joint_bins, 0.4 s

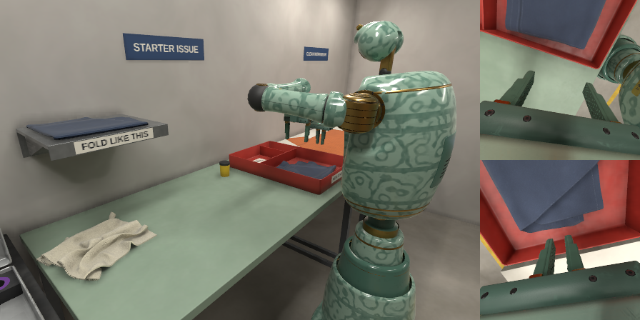R joints 64 63 -61 115 116 -117 -1, 425 -319 148, 0 0 -100, 100 -5 0, 18. L joints 102 15 -89 107 131 -110 42, 388 4 241, 0 0 -100, -100 -7 0, 80. Torso joints 335. Base. Camera -217 1080 554, 62 -71 -32, -76 -65 -1

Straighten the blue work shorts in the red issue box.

97 118 129 104 85 161 90 20 128 128 128 128 128 128 128 186 128 128 128 128
